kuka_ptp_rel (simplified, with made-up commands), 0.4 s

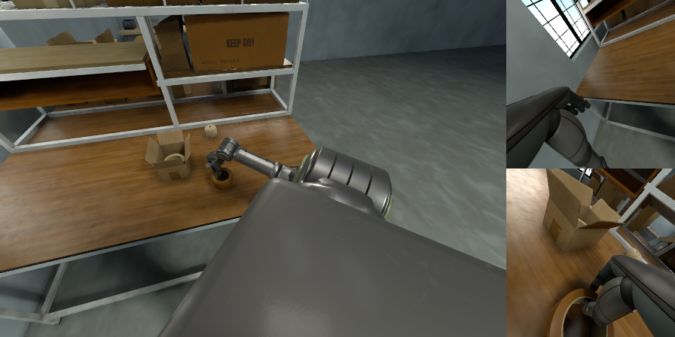R joints 6 41 98 24 -69 28, 589 -548 38, 0 -1 -100, 94 -34 0, 3, tips 19 42 147, 19 71 148, 8 53 75, -12 51 67, -26 50 60. L joints 42 18 102 15 -105 14, 729 265 268, 0 0 -100, -100 0 0, 114, tips 18 13 147, 25 -124 148, 5 -124 149, -15 -125 145, -33 -123 122. Torso joints 814. Camera 97 -72 744, 35 -60 -72, -86 -50 0

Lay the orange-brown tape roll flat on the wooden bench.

R: PTP_REL {A1 -0.03, A2 -0.20, A3 -0.33, A4 -0.14, A5 0.33, A6 -0.16}
R: GRIP(0.0)
